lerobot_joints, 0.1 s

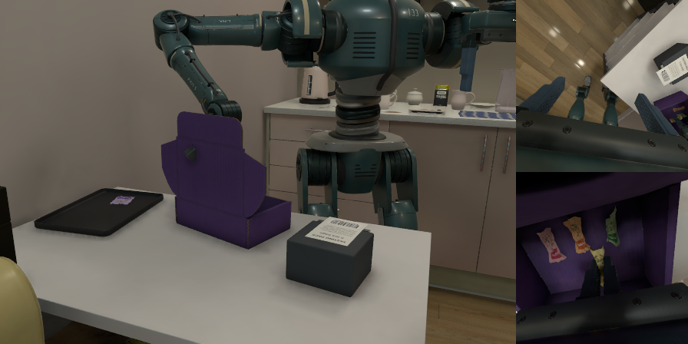R joints 47 92 -88 119 69 -54 81, 266 -424 41, 1 0 -100, -74 -68 -1, 7. L joints 101 17 -87 79 99 -98 63, 498 45 331, 0 0 -100, 0 -100 0, 110. Torso joints 460. Base. Camera 1220 -486 377, -96 14 -26, 14 99 1
{"right_j1.pos": 47.5, "right_j2.pos": 92.4, "right_j3.pos": -88.4, "right_j4.pos": 118.9, "right_j5.pos": 68.6, "right_j6.pos": -53.7, "right_j7.pos": 81.0, "right_grip.pos": 6, "left_j1.pos": 101.2, "left_j2.pos": 17.2, "left_j3.pos": -87.4, "left_j4.pos": 79.4, "left_j5.pos": 99.5, "left_j6.pos": -97.7, "left_j7.pos": 63.2, "left_grip.pos": 100, "t1.pos": 460.5, "forward.pos": 0.0, "left.pos": 0.0, "turn_left.pos": 0.0}

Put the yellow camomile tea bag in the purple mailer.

{"right_j1.pos": 45.8, "right_j2.pos": 90.1, "right_j3.pos": -89.7, "right_j4.pos": 116.5, "right_j5.pos": 66.3, "right_j6.pos": -51.1, "right_j7.pos": 82.3, "right_grip.pos": 7, "left_j1.pos": 101.2, "left_j2.pos": 17.2, "left_j3.pos": -87.4, "left_j4.pos": 79.4, "left_j5.pos": 99.5, "left_j6.pos": -97.7, "left_j7.pos": 63.2, "left_grip.pos": 100, "t1.pos": 460.5, "forward.pos": 0.0, "left.pos": 0.0, "turn_left.pos": 0.0}
